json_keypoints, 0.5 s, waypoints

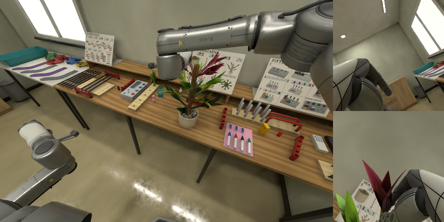R 738 77 449, 64 -8 -76, 73 -21 64, 0, tips 17 40 134, 18 62 135, 7 48 68, -11 47 60. L 353 638 261, 34 64 -68, -15 -68 -72, 14, tips 15 -29 134, 17 -72 135, 7 -47 80, -11 -44 71. Base. Camera 135 21 711, 71 16 -69, 22 -98 0
{"right": {"points": [660.5, 86.6, 540.4, 730.4, 78.7, 442.7, 745.1, 74.4, 455.6], "thumb": [16.9, 40.5, 134.0], "index": [17.5, 61.6, 135.3], "middle": [6.9, 48.4, 68.2], "ring": [-10.9, 47.0, 60.3]}, "left": {"points": [312.0, 560.4, 343.0, 350.4, 626.0, 248.5, 355.6, 649.4, 273.2], "thumb": [15.0, -28.8, 133.8], "index": [16.7, -72.2, 135.2], "middle": [6.7, -46.6, 80.1], "ring": [-10.6, -43.7, 70.9]}, "base": [0.0, 0.0, 0.000]}

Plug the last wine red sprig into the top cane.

{"right": {"points": [662.0, 85.9, 536.9, 731.9, 75.9, 439.3, 746.9, 71.7, 452.6], "thumb": [16.4, 50.6, 130.9], "index": [19.0, 51.7, 132.0], "middle": [6.9, 48.3, 68.0]}, "left": {"points": [312.0, 560.2, 343.0, 350.5, 625.9, 248.7, 355.6, 649.1, 273.2], "thumb": [15.2, -28.7, 133.8], "index": [17.0, -72.0, 135.3], "middle": [6.6, -46.7, 80.3], "ring": [-10.6, -43.0, 70.5]}}
